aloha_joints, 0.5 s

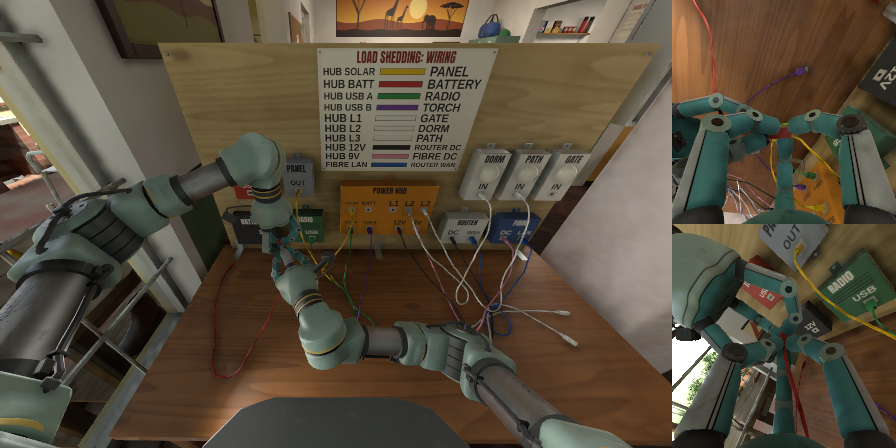R joints 48 10 -79 117 -9 -81 -96, 521 132 226, 88 47 5, 12 -13 -98, 4, tips 0 -10 146, 9 5 146, -9 5 146. L joints 91 29 -76 90 133 -129 -22, 549 150 221, 6 2 -100, 62 78 5, 12, tips 0 13 132, 12 -7 131, -13 -6 131. Torso joints 358. Base. Head 0 36. Camera 114 1 609, 81 0 -59, 0 -100 0
[1.582, 0.505, -1.335, 1.572, 2.326, -2.253, -0.382, 0.08, 0.000, 0.013, 0.132, 0.012, -0.007, 0.131, -0.013, -0.006, 0.131, 0.844, 0.172, -1.380, 2.042, -0.164, -1.419, -1.670, 0.03, 0.000, -0.010, 0.146, 0.009, 0.005, 0.146, -0.009, 0.005, 0.146, 0.358, 0.000, 0.000, 0.000, 0.001, 0.628]

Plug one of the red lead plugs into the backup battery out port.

[1.582, 0.505, -1.335, 1.572, 2.327, -2.252, -0.381, 0.00, 0.000, 0.011, 0.131, 0.009, -0.007, 0.130, -0.006, -0.001, 0.126, 0.850, 0.169, -1.378, 2.030, -0.163, -1.411, -1.668, 0.02, 0.000, 0.005, 0.138, -0.009, -0.005, 0.133, 0.010, -0.006, 0.133, 0.358, 0.000, 0.000, 0.000, 0.002, 0.628]
